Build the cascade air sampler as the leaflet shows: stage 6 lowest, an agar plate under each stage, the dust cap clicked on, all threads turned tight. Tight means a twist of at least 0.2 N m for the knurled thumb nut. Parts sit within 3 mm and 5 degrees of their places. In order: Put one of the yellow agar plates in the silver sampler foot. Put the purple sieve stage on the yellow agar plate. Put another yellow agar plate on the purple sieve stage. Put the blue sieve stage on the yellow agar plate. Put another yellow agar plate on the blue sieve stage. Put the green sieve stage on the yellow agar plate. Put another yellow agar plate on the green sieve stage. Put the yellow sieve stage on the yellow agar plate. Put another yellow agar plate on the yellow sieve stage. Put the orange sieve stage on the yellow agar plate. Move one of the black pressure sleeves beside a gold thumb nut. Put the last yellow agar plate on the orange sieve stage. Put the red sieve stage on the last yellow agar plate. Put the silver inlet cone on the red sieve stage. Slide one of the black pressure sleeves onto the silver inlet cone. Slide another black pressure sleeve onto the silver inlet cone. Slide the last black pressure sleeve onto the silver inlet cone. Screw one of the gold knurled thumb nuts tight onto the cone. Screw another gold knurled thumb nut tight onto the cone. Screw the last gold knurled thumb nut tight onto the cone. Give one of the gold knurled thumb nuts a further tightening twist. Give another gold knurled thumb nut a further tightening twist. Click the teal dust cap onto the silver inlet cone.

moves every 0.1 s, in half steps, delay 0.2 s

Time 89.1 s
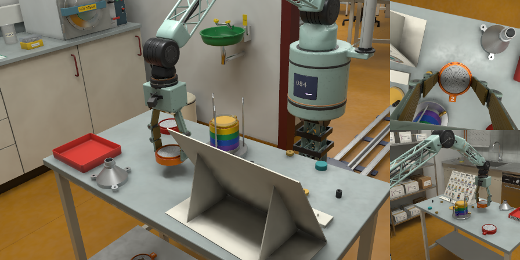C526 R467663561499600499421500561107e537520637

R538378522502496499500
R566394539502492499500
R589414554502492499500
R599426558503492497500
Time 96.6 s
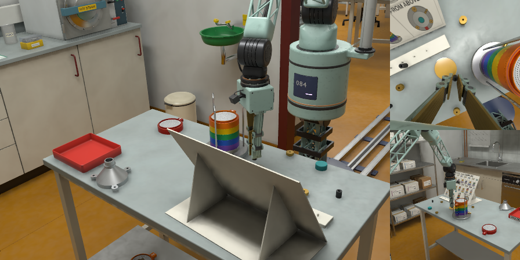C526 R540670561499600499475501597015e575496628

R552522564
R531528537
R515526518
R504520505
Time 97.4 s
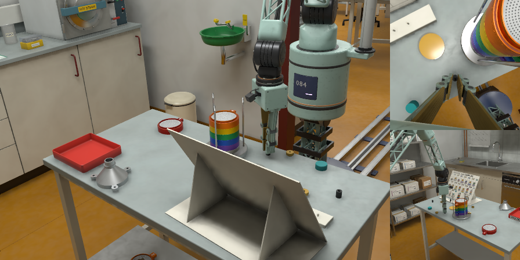C526 R553677577500600501475500597015e580491630

R500502500
hold
hold
R500500500500500500515
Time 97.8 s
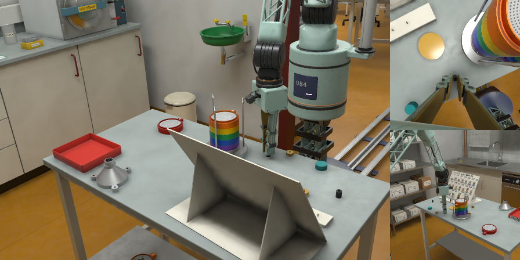C526 R553678577500600500475500597015e579492629

hold
hold
hold
hold
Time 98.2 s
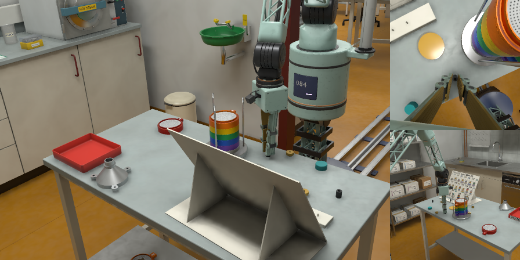C526 R553678577500600500475500597024e579491629

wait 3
R499482498
R496464495500498500516
R488440479500482500500
R475434458500462500539
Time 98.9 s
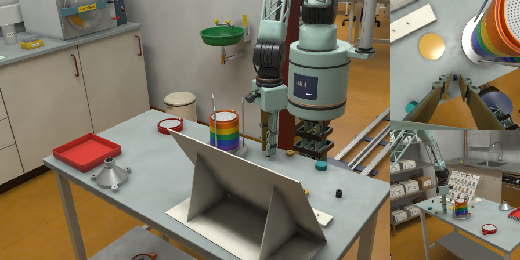C526 R553676577500600500474500597030e579491630

R462444435500446500500
R454464423500436500540
R451488416502432499536
R453500417500434500534
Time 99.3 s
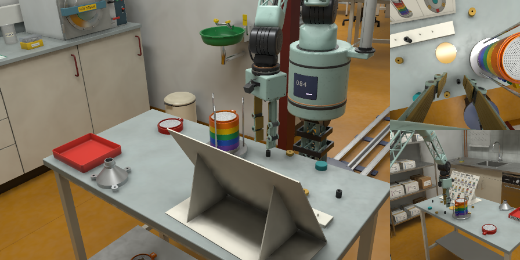C526 R547664567500600500448500586063e581486633

R460516430498444501500
R470526449496458501500
R482530470496478501500
R490528485
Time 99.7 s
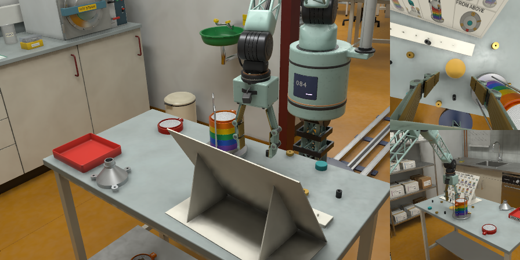C526 R538664552501600502417500556104e577496627

R496520495
R499508498
hold
hold
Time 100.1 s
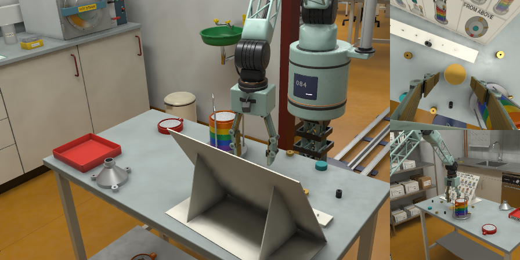C526 R536669549501600501414500551104e574502623

R498514501
R497528499
R497542499
R500542500
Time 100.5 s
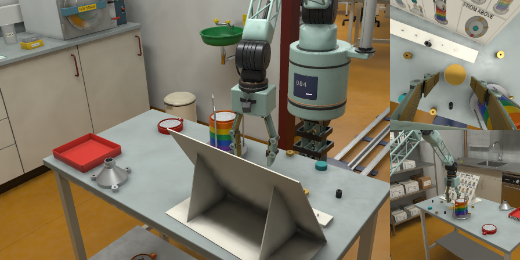C526 R536671549500600500414500551104e574502623

R500532500
R500522500498500501477
hold
hold
